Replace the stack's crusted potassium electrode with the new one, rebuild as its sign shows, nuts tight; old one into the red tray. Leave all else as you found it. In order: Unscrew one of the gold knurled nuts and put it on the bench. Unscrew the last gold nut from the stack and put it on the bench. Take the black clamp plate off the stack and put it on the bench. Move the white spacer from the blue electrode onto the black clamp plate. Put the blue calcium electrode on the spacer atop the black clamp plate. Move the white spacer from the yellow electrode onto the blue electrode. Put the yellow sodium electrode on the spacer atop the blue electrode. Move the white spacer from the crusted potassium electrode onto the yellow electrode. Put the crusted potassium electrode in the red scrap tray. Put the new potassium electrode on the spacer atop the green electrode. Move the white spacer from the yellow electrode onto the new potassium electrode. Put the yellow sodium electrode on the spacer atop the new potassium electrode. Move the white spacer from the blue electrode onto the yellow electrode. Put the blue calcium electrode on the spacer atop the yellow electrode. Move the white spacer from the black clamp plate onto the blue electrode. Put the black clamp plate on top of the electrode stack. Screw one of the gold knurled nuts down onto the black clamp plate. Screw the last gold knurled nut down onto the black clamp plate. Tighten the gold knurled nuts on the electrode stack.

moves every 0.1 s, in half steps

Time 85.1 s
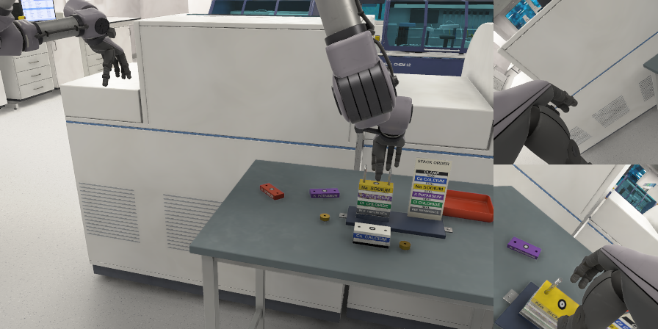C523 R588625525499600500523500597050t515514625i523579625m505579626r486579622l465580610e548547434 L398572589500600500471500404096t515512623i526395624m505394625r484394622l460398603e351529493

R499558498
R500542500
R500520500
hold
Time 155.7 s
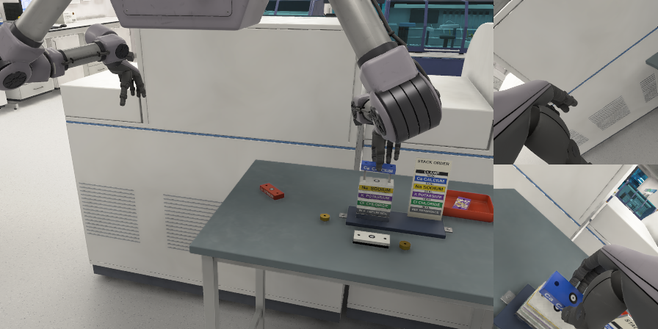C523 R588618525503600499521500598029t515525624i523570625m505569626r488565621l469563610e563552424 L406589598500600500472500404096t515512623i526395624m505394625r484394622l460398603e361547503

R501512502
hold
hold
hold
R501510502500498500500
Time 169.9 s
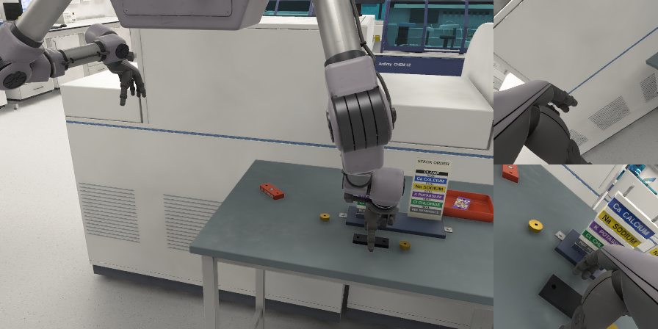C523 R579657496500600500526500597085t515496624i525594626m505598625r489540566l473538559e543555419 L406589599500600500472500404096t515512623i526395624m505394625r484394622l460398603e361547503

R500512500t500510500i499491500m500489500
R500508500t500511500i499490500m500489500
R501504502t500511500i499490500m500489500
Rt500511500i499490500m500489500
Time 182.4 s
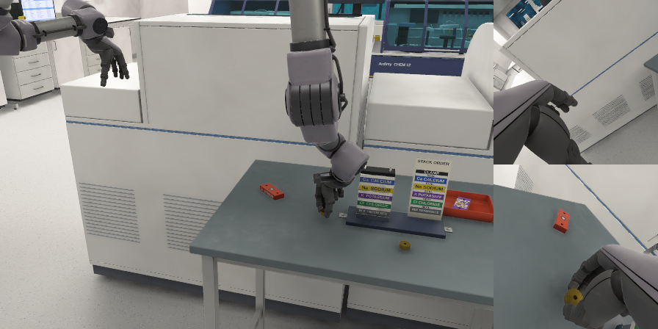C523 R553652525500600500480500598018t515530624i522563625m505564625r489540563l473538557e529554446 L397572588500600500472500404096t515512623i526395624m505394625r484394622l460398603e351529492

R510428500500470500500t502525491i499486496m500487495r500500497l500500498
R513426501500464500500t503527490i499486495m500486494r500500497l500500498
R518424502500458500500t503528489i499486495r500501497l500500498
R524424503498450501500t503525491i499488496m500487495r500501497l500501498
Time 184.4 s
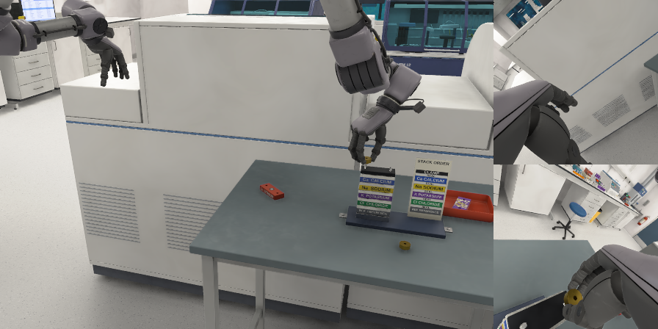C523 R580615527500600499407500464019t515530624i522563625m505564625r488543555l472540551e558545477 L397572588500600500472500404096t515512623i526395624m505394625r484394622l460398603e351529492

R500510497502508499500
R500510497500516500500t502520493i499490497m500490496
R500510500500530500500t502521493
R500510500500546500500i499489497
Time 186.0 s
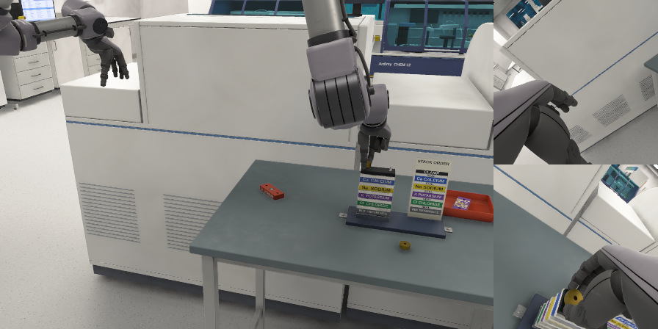C523 R579617527499600500547501588018t514530624i522562625m505564625r488543555l472540551e536550434 L396572588500600500472500404096t515512623i526395624m505394625r484394622l460398603e351529492

R501498502500554497500i499491497m500491497
R501496502
R501494502t503518494i499492497
Rt503517495
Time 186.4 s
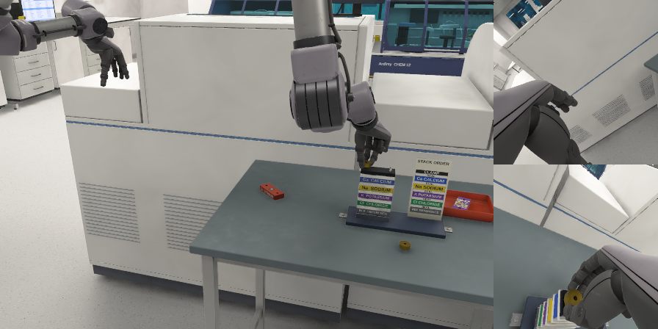C523 R579617528500600500567500575019t514530624i522563625m505564626r488543555l472540551e530552437 L396572588500600500472500404096t515512623i526395624m505394625r484394622l460398603e351529492

Rt503516495m500492496
hold
R501496502t503515496i499493498m500492497
Rt501507498i500497499m500497499
Rt499500500i500501500m500500501
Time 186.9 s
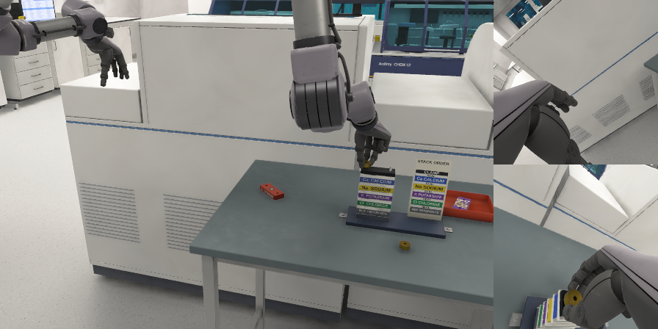C523 R579617528500600500566500575020t514529624i522563625m505565626r488543555l472540551e530552437 L396572588500600500472500404096t515512623i526395624m505394625r484394622l460398603e351529492

Rt500499500m500501500
Ri500501500
R507502503i500501500m500501500
R516504506t500499500i500502500m500502500
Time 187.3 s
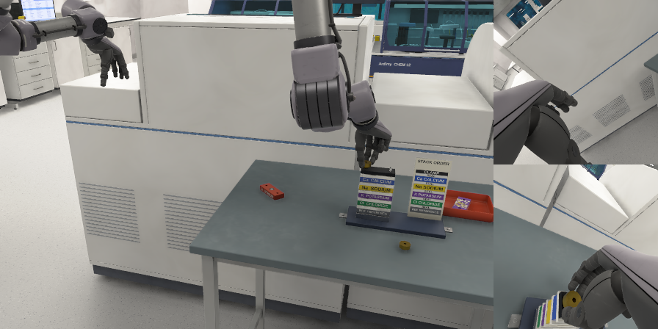C523 R580617528500600500567500575025t515525625i522564625m505566626r488543555l472540551e530552437 L396572588500600500472500404096t515512623i526395624m505394625r484394622l460398603e351529492

R512502521500494500500t500496499i501506500m500506500r500499502l500499501
R499500537500486500500t500495499i501509500m500508499r500499505l500499504
R499500547502478499500t500497499i501508501m500507500r500497506l501498506
R509500545502476499500t502503499i500505500m500504500r500498506l501498505
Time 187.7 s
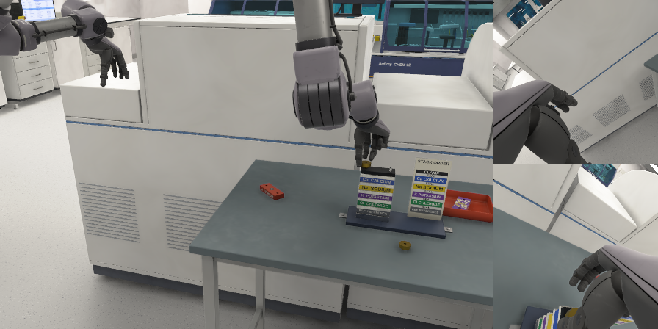C523 R580617535500600500558500581048t515511624i523573626m505574625r489540561l473538556e532553442 L396572588500600500472500404096t515512623i526395624m505394625r484394622l460398603e351529492

R523498530500476500500t501507499r500499505l500499504
R535498515500476500500t499509499i500501500r500500504l500500503
R537500494499476498500t496508499
R532500475499476498500t494504500
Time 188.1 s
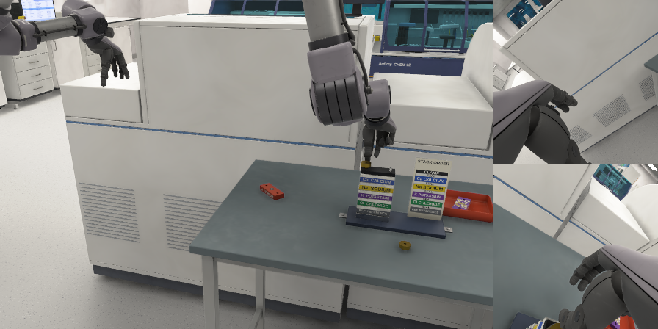C523 R587617537501600500544500590039t516521623i523575625m505575625r489540566l473538559e540552445 L397572588500600500472500404096t515512623i526395624m505394625r484394622l460398603e351529492

R510502466500476500500
R492502464500476500500t499498501
R473502472500476500500t500498501
R461502483500476500500t501497501
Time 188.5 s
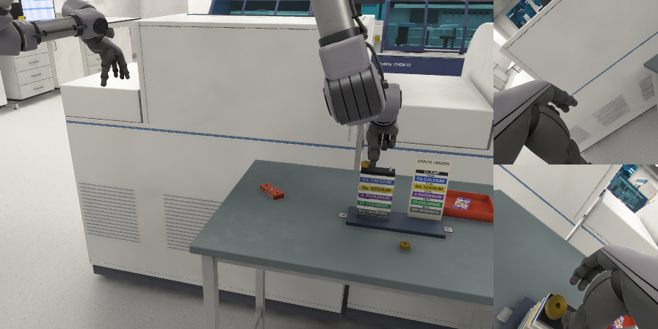C523 R584617531501600500527500596040t512520624i523575625m505575625r489540566l473538559e545549437 L397572588500600500472500404096t515512623i526395624m505394625r484394622l460398603e351529492

R455502502501478502500t502497501
R457502518500478503500t505499500
R467498533500478503500
R484498543500478500500t505506500
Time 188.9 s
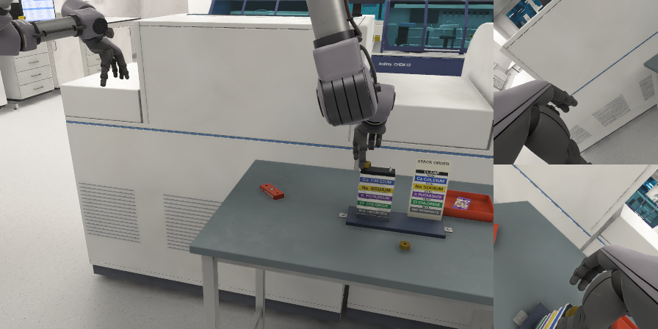C523 R577618534500600500512500599048t516512625i523575625m505575625r489540566l473538559e542550438 L396572588500600500472500404096t515512623i526395624m505394625r484394622l460398603e351529492

R506498540502478499500t503508500
R523498533500476500500t500509499
R536496514500476500500t498508499
R539498497500476500500t495504499
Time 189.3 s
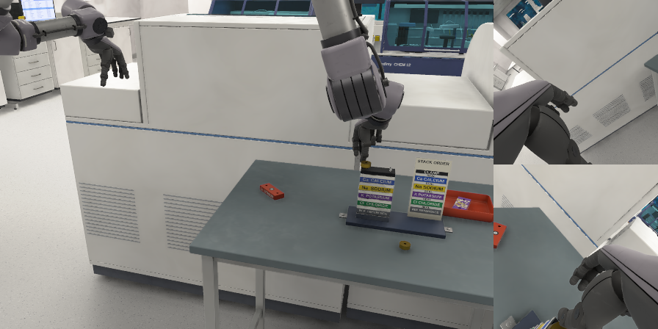C523 R581617539500600500495500600037t518523624i523575626m505575625r489540566l473538559e548550445 L397572588500600500472500404096t515512623i526395624m505394625r484394622l460398603e351529492

R527500476500476500500t496500500
R510502466500476500500t496498500
R492502464500478500500t498496501
R473502465498478501500t500494501
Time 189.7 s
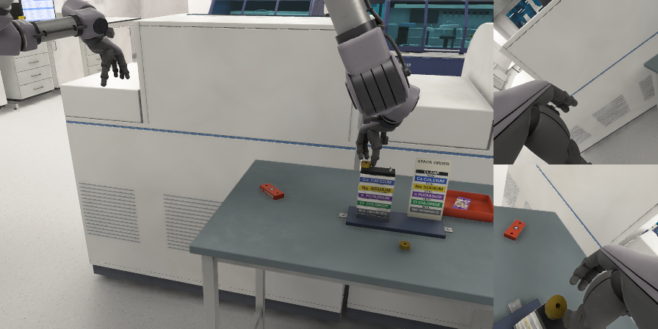C523 R582617532501600500478500598038t512522624i523575626m505575625r489540566l473538559e555546441 L397572588500600500472500404096t515512623i526395624m505394625r484394622l460398603e351529492

R459500480498478501500t502495501
R452502494500478503500t504497500
R456500514501478502500t505501500
R466500529501478502500t505505500
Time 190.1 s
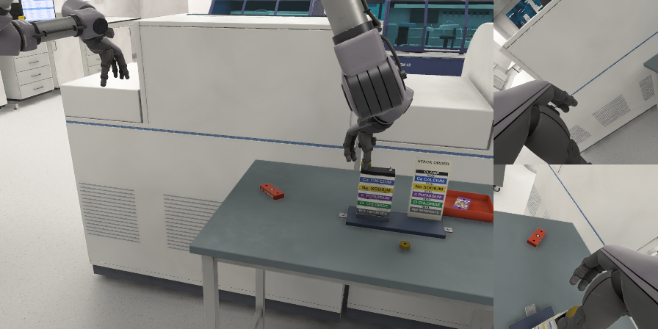C523 R574618532500600500462500593047t516513625i523575626m505575625r489540566l473538559e553546439 L396572587500600500472500404096t515512623i526395624m505394625r484394622l460398603e351529492

R486498539500478500500t503507500
R508498539500478500500t500508500
R525498529500476500500t497506499
R538498515502476499500t494504499
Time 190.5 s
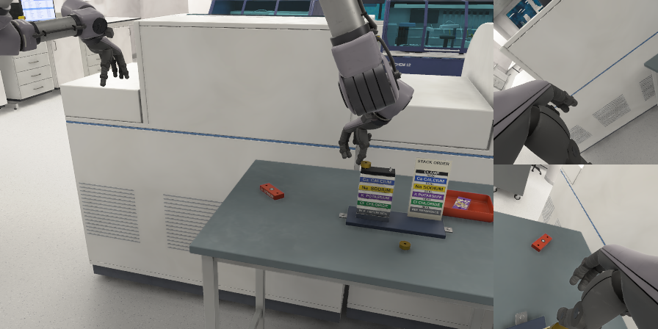C523 R575618538500600500448500585036t519524624i523575626m505575625r489540566l473538559e554548448 L396572588500600500472500404096t515512623i526395624m505394625r484394622l460398603e351529492

R537498494500476500500t494500500
R528500473500476500500t496497500
R512502465500478500500t498495501
R495502457500478500500t499495501
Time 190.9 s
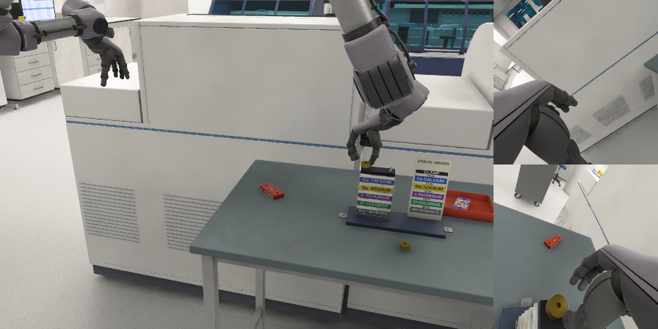C523 R580617533500600501434500575038t512522624i523575626m505575625r489540566l473538559e561545449 L397572588500600500472500404096t515512623i526395624m505394625r484394622l460398603e351529492

R475502464498478501500t501495501
R459502470498476501500t504496500
R454502491500478500500t506500500
R455502509500478500500t506504500
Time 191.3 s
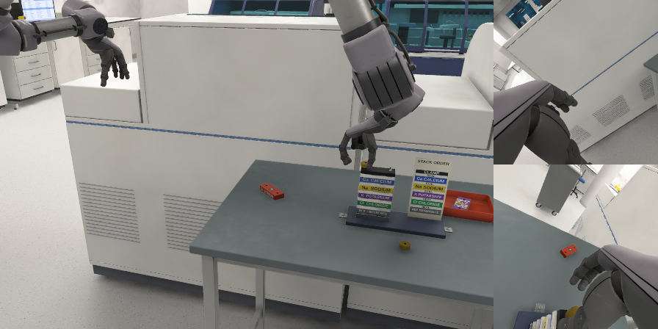C523 R572618528501600500422500563048t515511625i523575626m505575625r489540566l473538559e559545446 L397572587500600500472500404096t515512623i526395624m505394625r484394622l460398603e351529492

R468500527500478500500t504508500
R488498538500476500500t501509499
R509496538500476500500t498509499
R525496532500478500500t494505499
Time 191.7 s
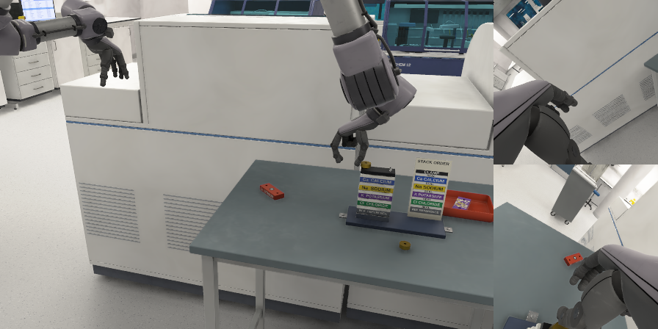C523 R570618534500600500413500549035t520524624i523575626m505575625r489540566l473538559e556547455 L396572588500600500472500404096t515512623i526395624m505394625r484394622l460398603e351529492

R534498513500478500500t493499500
R537500494500476500500t495496501
R528502473500476500500t497495501
R516502460499476498500t499493501
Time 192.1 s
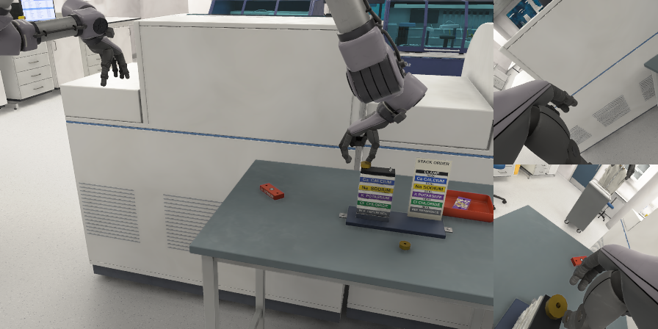C523 R577618532500600501406500534038t511521624i523575626m505575625r489540566l473538559e560545462 L397572588500600500472500404096t515512623i526395624m505394625r484394622l460398603e351529492

R495502455500478500500t501495500
R479502459498478501500t504497500
R465502471498478501500t505501500
R458502488498478501500t505505500
